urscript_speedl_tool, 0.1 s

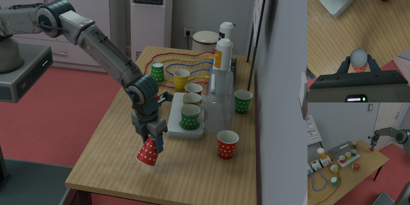R 11 755 951, 14 98 12, 71 -2 -70, 53. Base. Camera 856, 1 53 85, 100 -2 0

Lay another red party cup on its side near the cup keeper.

speedl(in_tool([0.035, -0.052, 0.028, 0.05, -0.62, -0.34]), a=5)
rq_move(138)
set_base([0.000, 0.000, 0.00])
